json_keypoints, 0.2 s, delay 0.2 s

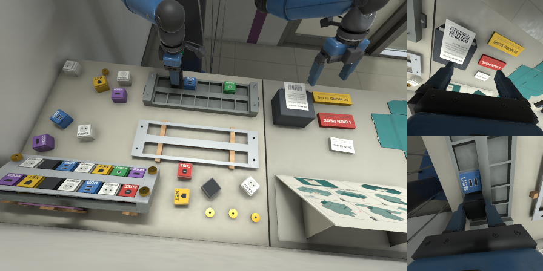R 302 -105 70, 0 0 -100, 97 -26 0, 44. L 458 355 171, 23 8 -97, -1 100 8, 94. Base. Camera 796 -127 644, -39 12 -91, 18 98 6
{"right": {"points": [302.2, -105.1, 189.8, 271.1, -97.2, 69.8, 332.9, -113.6, 69.7]}, "left": {"points": [429.9, 345.3, 287.4, 457.3, 412.1, 176.0, 458.4, 298.5, 166.4]}, "base": [0.0, 0.0, 0.000]}

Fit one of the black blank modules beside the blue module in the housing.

{"right": {"points": [302.0, -105.5, 177.5, 276.5, -98.6, 57.6, 327.7, -112.2, 57.5]}, "left": {"points": [429.7, 345.0, 287.4, 457.3, 412.0, 176.1, 458.3, 298.4, 166.4]}}
